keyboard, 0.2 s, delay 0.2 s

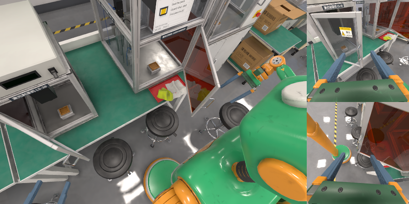R 434 608 375, -61 75 -25, -38 -1 92, 80. L -271 593 -24, 4 37 93, 100 -1 -4, 80. Camera 1663, 9 89 45, 99 -10 0

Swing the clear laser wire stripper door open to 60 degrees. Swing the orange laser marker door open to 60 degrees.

esc
